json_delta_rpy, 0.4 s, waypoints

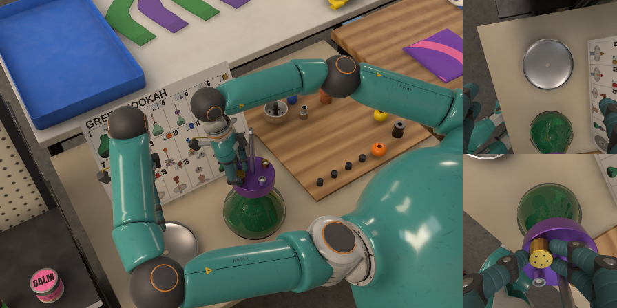R 418 186 212, -15 -17 -97, 72 -69 1, 21, tips 0 -20 145, 12 18 146, -12 19 147. L 453 404 273, 1 0 -100, 93 -36 0, 126, tips 0 75 145, 12 -74 147, -12 -74 147. Base. Camera -228 661 1231, 53 -37 -76, -63 -78 -5

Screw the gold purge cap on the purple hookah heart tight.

{"right": {"position": {"x": -2.2, "y": -0.7, "z": -0.3}, "rotation": {"roll": 0.1, "pitch": 0.0, "yaw": 44.5}, "grip": 0.21, "thumb": {"thumb_x": 0.0, "thumb_y": -1.3, "thumb_z": -0.1}, "index": {"index_x": 0.0, "index_y": 2.0, "index_z": -0.1}, "middle": {"middle_x": 0.0, "middle_y": 2.1, "middle_z": -0.1}}, "left": {"position": {"x": -0.1, "y": 0.0, "z": 0.1}}, "base": {"forward": 0.0, "left": 0.1, "turn_left": 0.0}}
